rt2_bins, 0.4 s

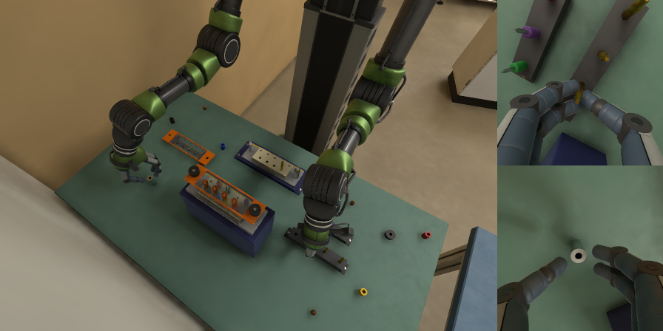R 677 -247 60, -11 4 -99, -93 34 12, 28, tips 0 -23 145, 12 22 146, -12 22 146. L 576 270 56, -10 1 -100, 91 41 -9, 0, tips 0 8 145, 12 -9 147, -12 -5 145. Base. Camera 825 255 763, -43 -31 -85, -56 83 -2

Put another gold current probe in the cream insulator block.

0 128 128 128 128 128 128 198 128 128 128 128 128 128 128 128 128 127 128 169 128 128 128 255 128 128 128 128 128 128 128 128 128 128 128 128
